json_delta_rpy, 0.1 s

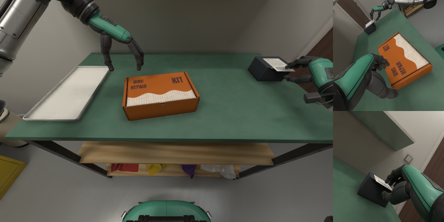R 631 -503 899, 82 -2 -58, 58 -2 82, 24, tips 15 28 124, 21 66 126, 4 67 126, -12 67 122, -28 69 109. L 569 140 955, -8 2 -100, -14 99 3, 74, tips 15 -2 124, 21 -91 125, 4 -92 125, -13 -92 122, -27 -91 108. Base. Head 0 33. Camera 216 0 1146, 64 0 -77, 0 -100 0

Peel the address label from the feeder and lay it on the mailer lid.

{"right": {"position": {"x": 4.0, "y": 0.4, "z": -0.3}}, "left": {"grip": 0.78}}
